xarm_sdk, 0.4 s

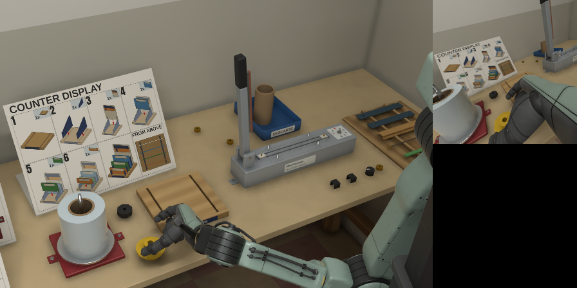R 259 557 77, 20 75 -63, 97 -26 0, 62, tips 20 2 148, 19 113 150, 8 52 90, -14 48 80. Camera -740 520 1101, 80 -8 -60, -7 -100 4
arm.set_servo_cartesian([258.9, 556.8, 76.6, -179.9, -50.8, 74.9])
arm.set_gripper_position(459)
arm.move_thumb(19.5, 1.6, 148.5)
arm.move_index(19.4, 113.5, 150.1)
arm.move_middle(7.5, 52.3, 89.7)
arm.move_ring(-13.8, 48.2, 79.7)

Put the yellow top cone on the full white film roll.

arm.set_servo_cartesian([260.8, 561.1, 48.0, -180.2, -51.2, 75.3])
arm.set_gripper_position(281)
arm.move_thumb(19.5, 19.4, 148.6)
arm.move_index(19.4, 96.1, 150.0)
arm.move_middle(7.5, 52.6, 89.9)
arm.move_ring(-13.9, 48.3, 80.3)
